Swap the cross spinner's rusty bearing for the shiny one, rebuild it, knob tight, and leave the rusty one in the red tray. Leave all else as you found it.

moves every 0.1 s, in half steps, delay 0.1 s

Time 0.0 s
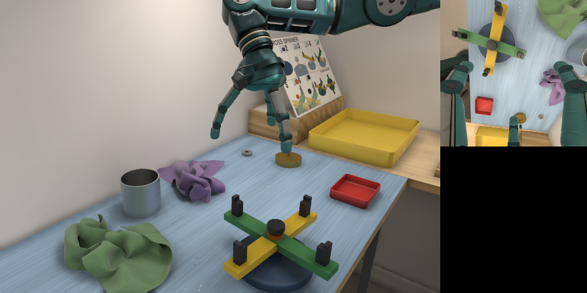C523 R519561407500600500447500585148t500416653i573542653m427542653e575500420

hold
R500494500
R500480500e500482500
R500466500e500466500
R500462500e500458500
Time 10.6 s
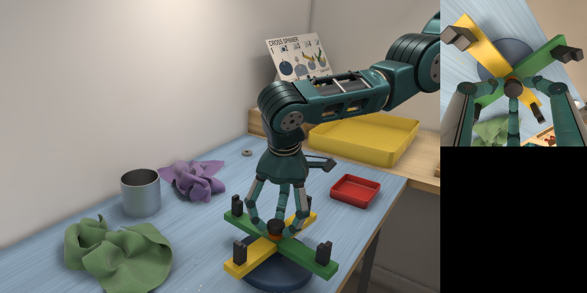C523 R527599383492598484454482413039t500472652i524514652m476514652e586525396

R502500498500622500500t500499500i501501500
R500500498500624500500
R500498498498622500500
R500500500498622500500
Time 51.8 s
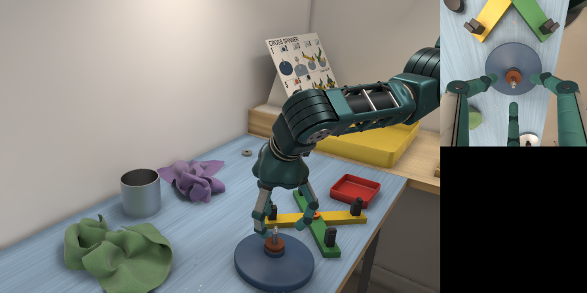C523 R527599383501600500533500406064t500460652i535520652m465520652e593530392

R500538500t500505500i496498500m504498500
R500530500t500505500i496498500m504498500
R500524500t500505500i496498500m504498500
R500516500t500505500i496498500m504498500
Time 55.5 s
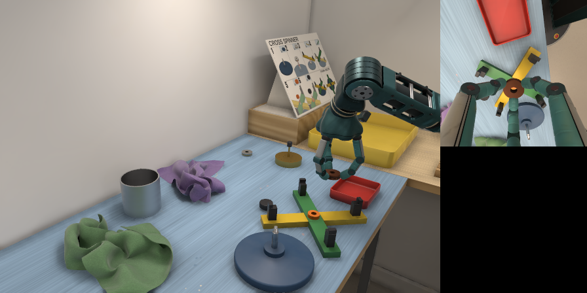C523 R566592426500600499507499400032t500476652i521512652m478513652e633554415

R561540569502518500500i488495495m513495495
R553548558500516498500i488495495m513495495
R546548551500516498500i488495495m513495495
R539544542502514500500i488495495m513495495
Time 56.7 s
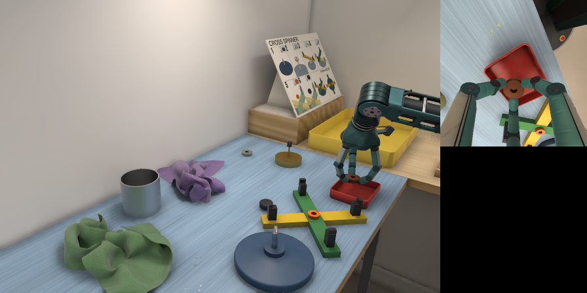C523 R590609451500600500481500402032t500476652i521512652m478513652e650555415

R500516498i488496495m513495495
R500532498i488496495m513496495
R501536496i488496495m513496495
R501530496500498500500i488496495m513496495
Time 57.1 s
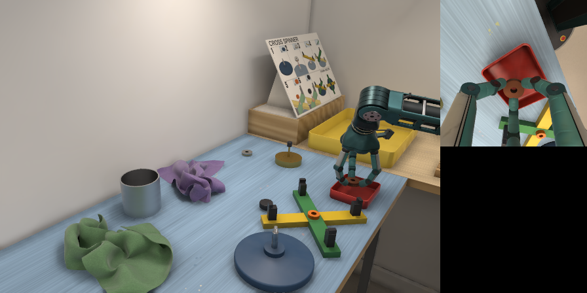C523 R590613451500600500481500402032t500476652i521512652m478513652e650555415

R500522498i488496495m513496495
R500514500i488496495m513496495
R500506500i488496495m513496495
Ri488496495m513496495
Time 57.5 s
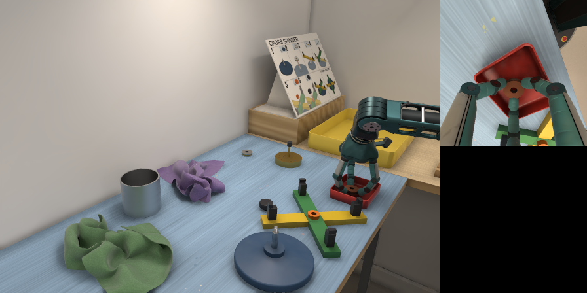C523 R590618451500600500482500402032t500476652i521512652m478513652e651555415

Ri488496495m513496495
R500500500i488496495m513496495
Rt500508497i491497497m510497497
Rt500503499i497499499m503499499
R500498500t500499500i501500500m499500500
R500496500t500499500i501501500
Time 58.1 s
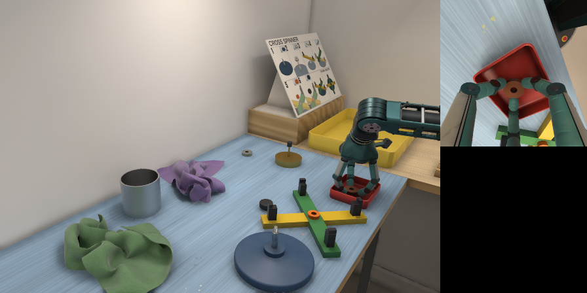C523 R590618451500600500482500402034t500476653i522512652m477513652e651555415

R500492500t500498500i501501500m499501500
R500470500t500498500i502501500m498501500
R497444504t500496500i503502500m497502500
R479428519500498500500t500496500m498501500
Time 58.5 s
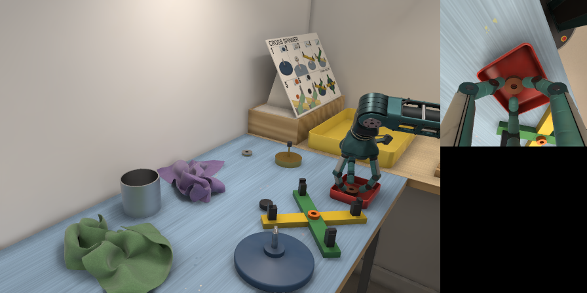C523 R590614451500600500482500402039t500473653i524514652m475514652e651555415

R460424539500496500500
R442428555500494500500i501501500
R435434562500492500500m499500500
R432436565500490498500
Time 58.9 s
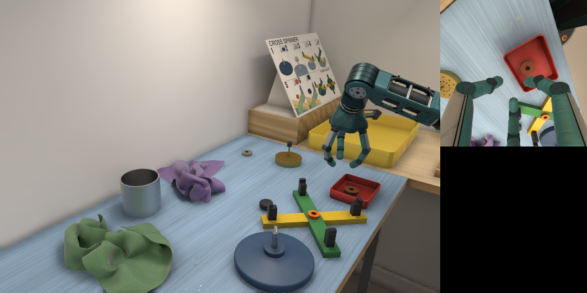C523 R582599459499600500485500401044t500470653i526515652m474515652e642555418

R432436565500490498500
R432434565500490500500
R433434563500490500500
R433434563500490500500
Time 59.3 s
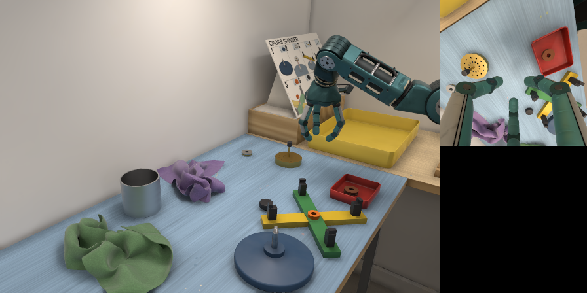C523 R568585473500600500493500400044t500470653i526515652m473515653e624551427

R432436565502488502500
R432436565502488502500
R433436563500488500500
R433434563500488500500
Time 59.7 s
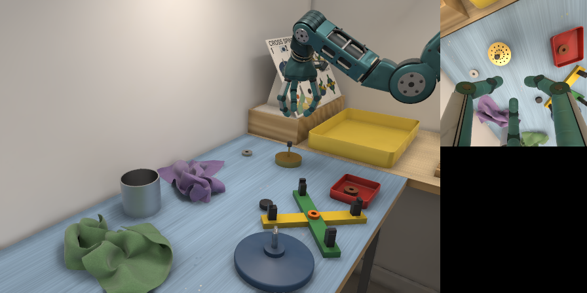C523 R554572487500600500501500400044t500470653i526515652m473515653e608542438

R432434565502490502500
R434434566502490502500
R433434563500488502500
R435436562500490500500
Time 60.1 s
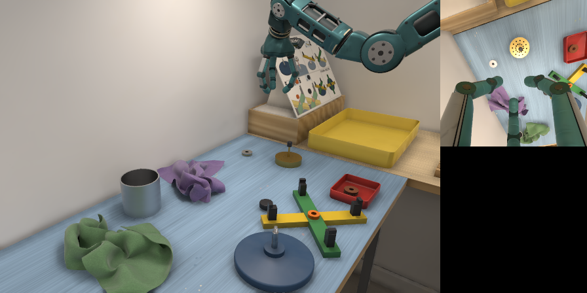C523 R540558500501600499509499400044t500470653i526515652m473515653e594527449

R439440560502490500500
R446448553502492502500
R454456544502492502500
R465466534502494502500
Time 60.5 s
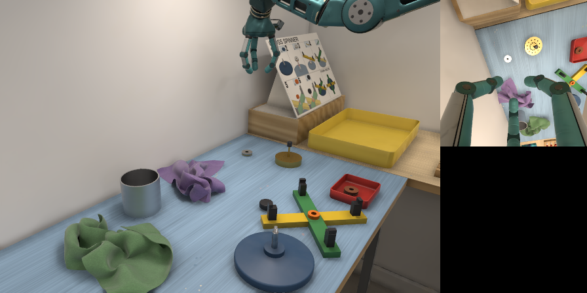C523 R529547511501600499515499401044t500470653i526515652m473515653e584506459

R475474523502494502500
R486488512
hold
hold
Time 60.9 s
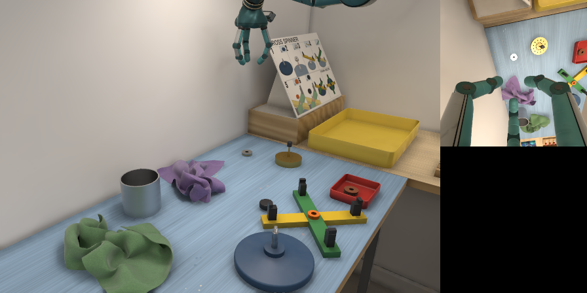C523 R523542517500600500519500402044t500470653i526515652m473515653e580492463

hold
hold
R500504500
R500512500e500510500
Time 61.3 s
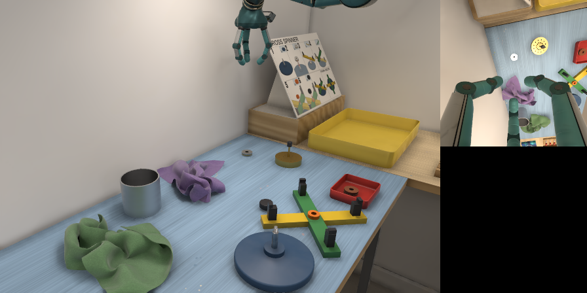C523 R523542517500600500519500402044t500470653i526515652m473515653e581493462

R500522500e500520500
R500530500e500530500
R500538500e500536500
R500546500e500540500
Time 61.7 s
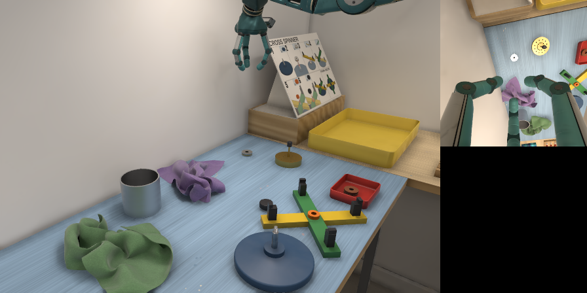C523 R523546517500600500519500402044t500470653i526515652m473515653e581496462

R500544500e500538500
R500538500e500536500
R500534500e500536500
R500538500e500538500
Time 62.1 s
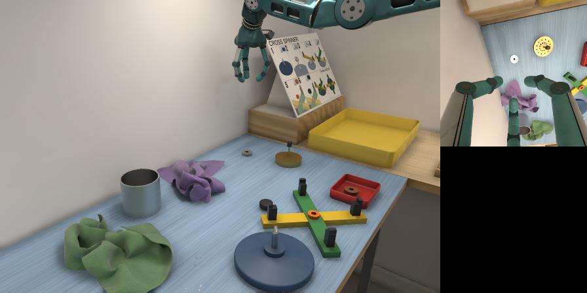C523 R523556517500600500519500402044t500470653i526515652m473515653e581504462

R500538500e500538500
R500536500e500536500
R500534500e500536500
R500536500e500536500
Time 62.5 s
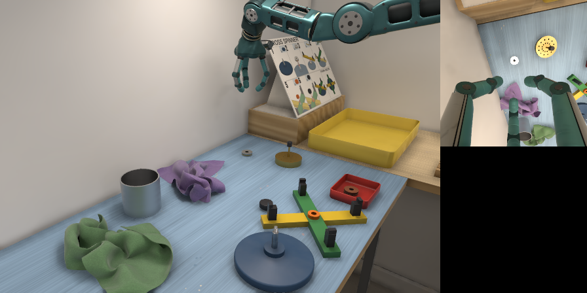C523 R523564517500600500519500402044t500470653i526515652m473515653e581512462

R500538500e500538500
R500538500e500540500
R500538500e500540500
R500538500e500540500
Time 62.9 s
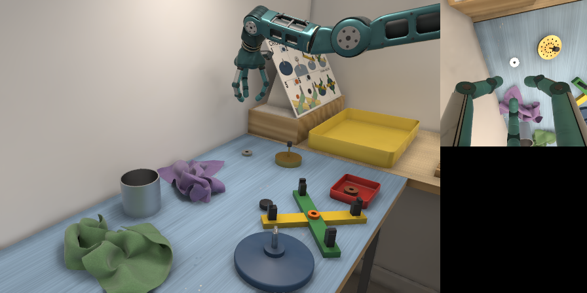C523 R523572517500600500519500402044t500470653i526515652m473515653e581520462

R500542500e500540500
R500540498e500540500
R500538500e500538500
R500536500e500538500
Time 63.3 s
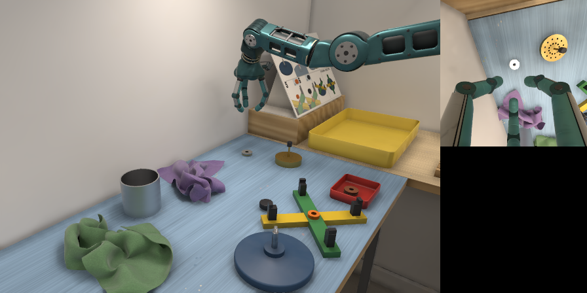C523 R523580517500600500519500402044t500470653i526515652m473515653e581529462

R500538500e500538500
R500538500e500538500
R500538500e500538500
R500540500e500540500
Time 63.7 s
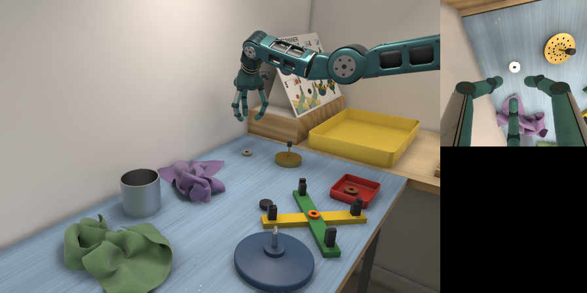C523 R523588517500600500519500402044t500470653i526515652m473515653e581537462

R500538500e500540500
R500538500e500540500
R500540500e500540500
R500540500e500540500
